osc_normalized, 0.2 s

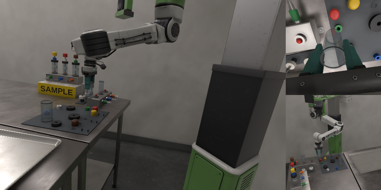R 625 283 153, 0 0 -100, -76 65 0, 42. Base. Camera -314 545 373, 79 -56 -24, -55 -83 12

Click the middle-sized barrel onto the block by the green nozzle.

[0.202, -0.176, 0.070, 0.002, 0.006, 0.001, 0.39, 0.000, 0.000, 0.000]
